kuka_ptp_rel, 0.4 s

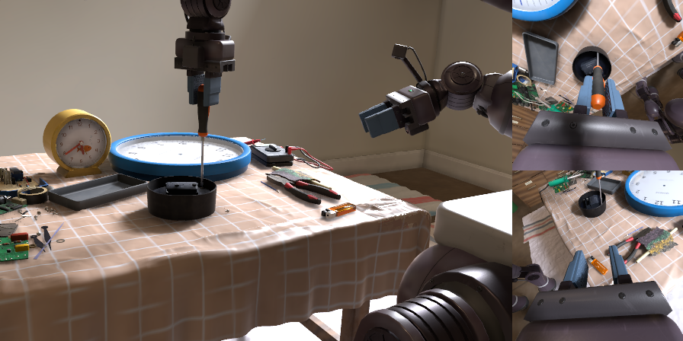R joints 32 35 -9 127 63 -46 138, 572 -113 616, 41 81 -42, 89 -45 0, 36. L joints 138 63 -112 105 87 -57 -166, 730 147 648, 0 0 -100, -84 -54 0, 19. Torso joints 6. Camera -236 610 812, 83 -50 -27, -50 -86 4

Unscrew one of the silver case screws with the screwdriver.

R: PTP_REL {A1 0.01, A2 -0.01, A3 -0.04, A4 -0.08, A5 0.00, A6 0.01, A7 -0.01}
L: PTP_REL {A1 -0.50, A2 -0.21, A3 0.29, A4 -0.69, A5 0.42, A6 -0.44, A7 34.12}
L: GRIP(0.2)
